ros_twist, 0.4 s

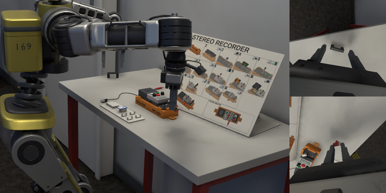R 397 -161 95, 0 0 -100, -49 -87 0, 21. L 369 481 59, -1 0 -100, 99 -17 -1, 72. Base. Camera -181 -1461 615, 32 89 -33, 94 -33 4

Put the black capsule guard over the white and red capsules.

right_twist: {linear: {x: 0.009, y: 0.066, z: 0.013}, angular: {x: -0.01, y: 0.00, z: 0.73}}
right_gripper: {position: 0.012}
left_twist: {linear: {x: 0.000, y: 0.000, z: 0.000}, angular: {x: 0.00, y: 0.00, z: 0.00}}
left_gripper: {position: 0.072}
cmd_vel: {linear: {x: 0.000, y: 0.000}, angular: {z: 0.000}}
